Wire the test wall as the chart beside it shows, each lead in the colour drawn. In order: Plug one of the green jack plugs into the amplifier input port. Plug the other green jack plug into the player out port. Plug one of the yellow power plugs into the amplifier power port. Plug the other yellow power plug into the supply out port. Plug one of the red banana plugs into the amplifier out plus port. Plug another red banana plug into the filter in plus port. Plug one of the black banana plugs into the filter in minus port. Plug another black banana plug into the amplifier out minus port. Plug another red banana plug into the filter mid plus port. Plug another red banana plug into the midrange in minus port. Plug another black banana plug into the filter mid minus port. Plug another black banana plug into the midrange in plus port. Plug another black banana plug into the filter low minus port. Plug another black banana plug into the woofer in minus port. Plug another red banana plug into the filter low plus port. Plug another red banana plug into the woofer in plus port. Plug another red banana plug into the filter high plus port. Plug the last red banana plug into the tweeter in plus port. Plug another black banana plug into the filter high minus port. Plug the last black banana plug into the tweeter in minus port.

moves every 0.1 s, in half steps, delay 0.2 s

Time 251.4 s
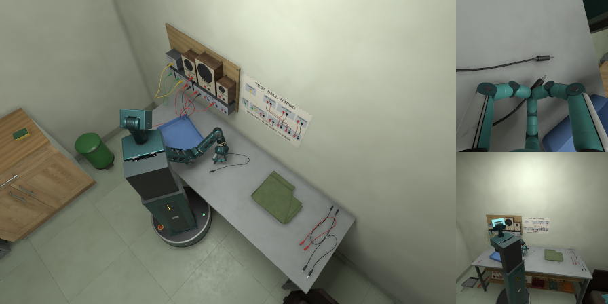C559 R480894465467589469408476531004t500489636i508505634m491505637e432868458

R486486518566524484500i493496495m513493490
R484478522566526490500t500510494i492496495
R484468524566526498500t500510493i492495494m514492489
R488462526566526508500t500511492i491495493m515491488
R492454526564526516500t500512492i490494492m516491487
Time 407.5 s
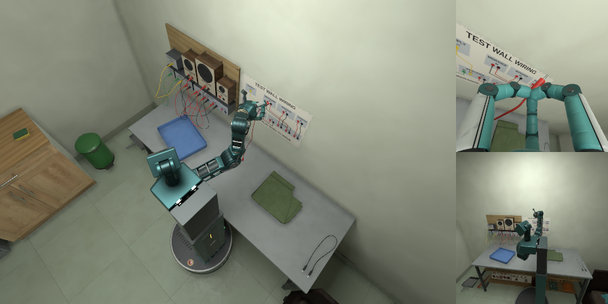C559 R546732452576532556563487423000t500490638i504502634m491505638e504776402

hold
R500514498500498498500
R500530496498494498500
R502546494496492498500
R500558496496490498500
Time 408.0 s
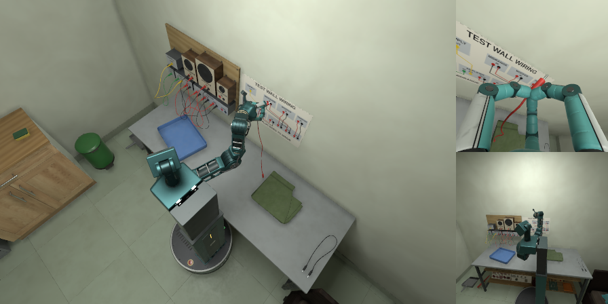C559 R546734452576532557563486424000t500490638i504502634m491505638e505777402

R494574504498488498500
R484582516498488500500
R468584540500490506500
R450578562500492510500
R436566578502496514500
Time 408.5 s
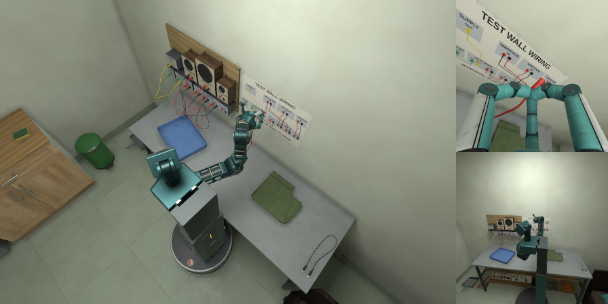C559 R544752453570532563570484430000t500490638i504502634m491505638e508794401

R428558584502498516500
R424556582502498514500
R426562578500496510500
R428572572498494508500
R430578564496492506500
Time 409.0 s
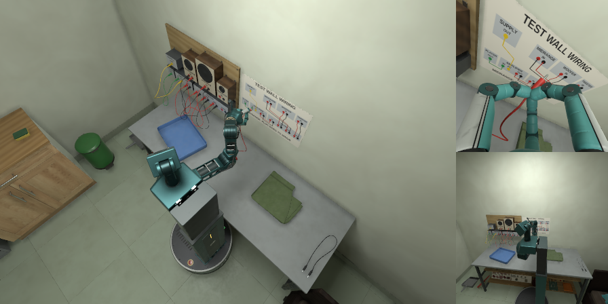C559 R526769474564539566574494433000t500490638i504502634m491505638e499810418

R430584558494490506500
R430584556492490508500
R430586554488488508500
R432586554486488510500
R434588554486486510500
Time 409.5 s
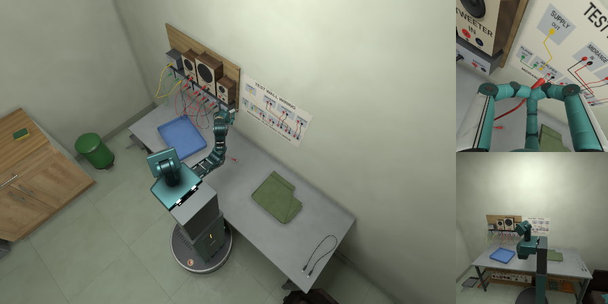C559 R507791491556546569579495439000t500490638i504502634m491505638e483827431

R436588556484486510500
R434586556482484508500
R430586552480482508500
R424586542478482510500
R422582536478482510500
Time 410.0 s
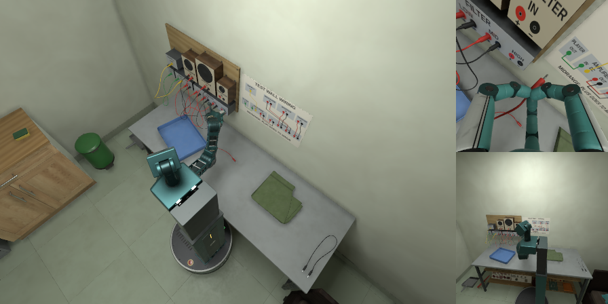C559 R489815506543561567587493451000t500490638i504502634m491505638e468839436

R440572540478482510500
R464558544480486508500
R498532542488492506500t500516487i485491486m522487479
R522510536t500518485i483490483m524486476
R522498520t500519483i482489481m526485473
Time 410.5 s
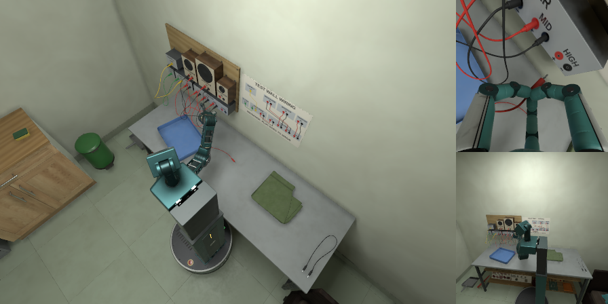C559 R473834517528576559593492465000t500490638i504502634m491505638e458842439

R508498506t500519484i482490482m525486474
Rt500517486i484491484m523487477
Rt500515488i486492488m521488481
hold
Ri486492487
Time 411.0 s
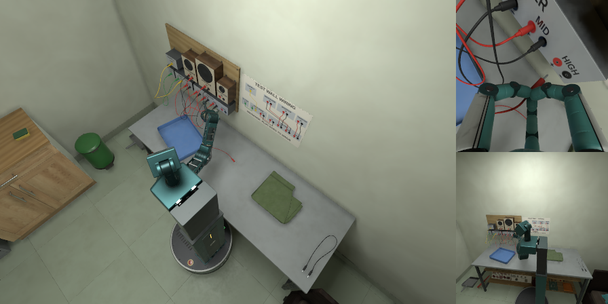C559 R477835520527576559594493466000t500490638i504502634m491505639e459838440

R500498500m521488480
hold
R498498502
hold
hold
hold
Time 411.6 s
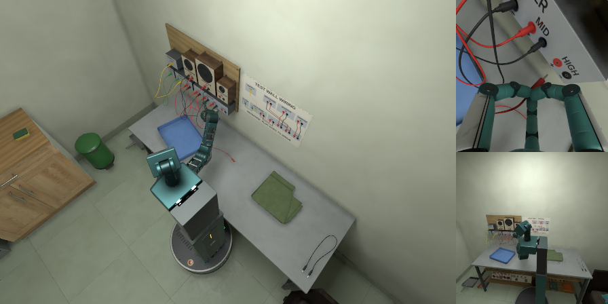C559 R477834521527576559594493466000t500490638i504502634m491505639e459838440

R506500508
R512500516500502498500
R518500522
R518500524500502500500
R516498522
R514498516
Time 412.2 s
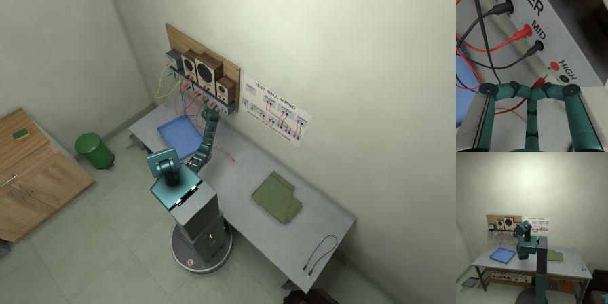C559 R479835524528576558593492465000t500490638i504502634m491505639e460836441

R512498512
R508500508
R506500508
R506500508
hold
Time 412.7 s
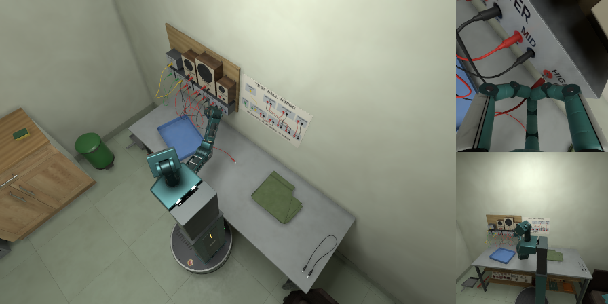C559 R482834528528576558593492464000t500490638i504502634m491505639e461832443

hold
Rt500517486i484491485m523487478
R502500502t500516487i485491486m522487479
Rt500519484i482490482m525486474
R508500506t500520482i480489479m527485471
R512500512
